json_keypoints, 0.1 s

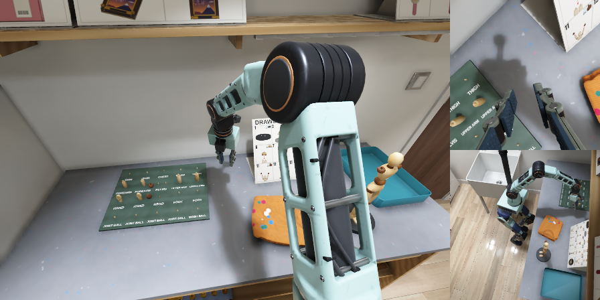R 602 163 958, 26 -5 -96, -28 -96 -3, 31. Base. Head 3 39. Camera 6 139 1493, 78 4 -63, 5 -100 0
{"arm": {"points": [570.3, 168.5, 1073.4, 608.7, 187.2, 958.4, 594.5, 138.2, 957.0]}, "base": [0.0, 0.0, 0.000], "head": [0.050, 0.680]}

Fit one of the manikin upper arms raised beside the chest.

{"arm": {"points": [578.6, 216.8, 1051.5, 619.4, 236.1, 937.4, 607.0, 186.6, 936.0]}, "base": [-0.2, -0.1, 0.000], "head": [0.052, 0.680]}
